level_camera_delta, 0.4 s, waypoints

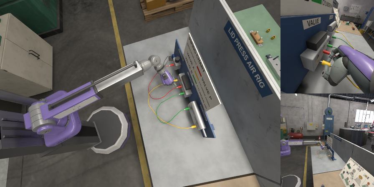R 105 904 370, 49 87 11, 22 -1 -97, 0, tips 19 36 104, 20 58 104, 7 32 69, -8 28 64, -17 31 55. Base. Camera 980, -15 94 30, 99 16 0

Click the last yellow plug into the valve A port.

R503502501499499505500t501511492i501488493m500500500r500500499l500500500
